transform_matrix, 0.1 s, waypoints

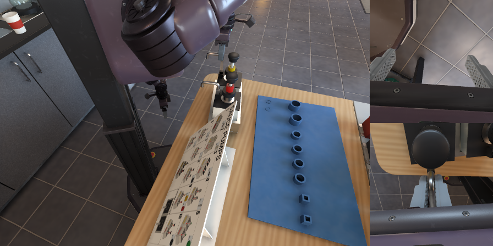R 318 132 1019, 0 0 -100, -42 -91 0, 11. L 60 331 543, 0 0 -100, 0 100 0, 110. Base. Camera 58 -538 1478, 9 62 -78, 98 -19 -3
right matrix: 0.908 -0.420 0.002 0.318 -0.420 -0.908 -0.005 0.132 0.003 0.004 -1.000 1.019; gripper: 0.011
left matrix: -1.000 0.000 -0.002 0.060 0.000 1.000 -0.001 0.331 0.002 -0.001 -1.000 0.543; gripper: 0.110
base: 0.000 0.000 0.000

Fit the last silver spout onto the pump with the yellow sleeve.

right matrix: 0.908 -0.419 0.002 0.318 -0.419 -0.908 -0.005 0.131 0.004 0.004 -1.000 1.020; gripper: 0.008
left matrix: -1.000 0.000 -0.001 0.060 0.000 1.000 0.000 0.330 0.001 0.000 -1.000 0.544
